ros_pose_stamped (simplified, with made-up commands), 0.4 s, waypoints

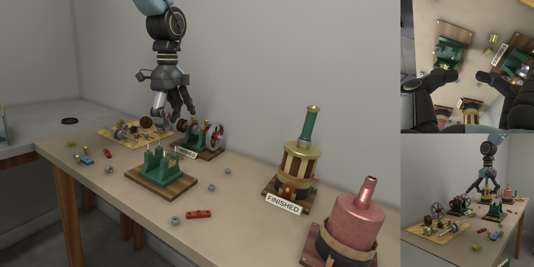R 645 -128 1020, 0 -8 -100, 100 8 0, 33, tips 0 -30 158, 30 124 157, 0 27 160, -30 125 157. Base. Camera 68 -464 1253, 87 35 -36, 40 -91 9
pose: {position: {x: 0.6449, y: -0.1281, z: 1.0200}, orientation: {x: 0.678, y: 0.734, z: -0.029, w: 0.027}}
gripper: {position: 0.0332}
thumb: {thumb_x: 0.0000, thumb_y: -0.0297, thumb_z: 0.1577}
index: {index_x: 0.0303, index_y: 0.1244, index_z: 0.1571}
middle: {middle_x: 0.0000, middle_y: 0.0268, middle_z: 0.1601}
ring: {ring_x: -0.0303, ring_y: 0.1246, ring_z: 0.1572}
base: {forward: 0.0000, left: 0.0000, turn_left: 0.000}

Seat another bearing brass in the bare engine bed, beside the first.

pose: {position: {x: 0.6817, y: -0.1054, z: 1.0185}, orientation: {x: 0.876, y: 0.475, z: -0.039, w: 0.068}}
gripper: {position: 0.0336}
thumb: {thumb_x: 0.0000, thumb_y: -0.0298, thumb_z: 0.1577}
index: {index_x: 0.0303, index_y: 0.1239, index_z: 0.1572}
middle: {middle_x: 0.0000, middle_y: 0.0266, middle_z: 0.1600}
ring: {ring_x: -0.0303, ring_y: 0.1243, ring_z: 0.1575}
base: {forward: 0.0002, left: 0.0000, turn_left: 0.001}
